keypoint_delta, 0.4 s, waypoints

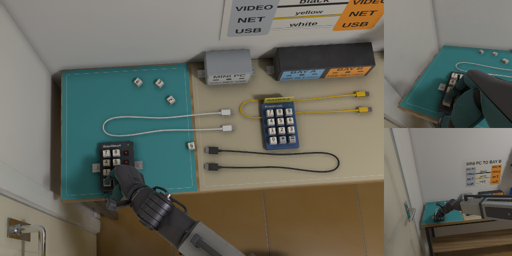R -207 1295 213, -60 78 -15, -4 16 99, 11, tips 15 26 121, 16 67 123, 6 36 86, -8 31 78, -18 32 70. Base. Camera 1340, 1 96 28, 100 -1 0

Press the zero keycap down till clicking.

R500480506501499492501502500t500501501i499502500m500500499r500500500l500500500 B500500500
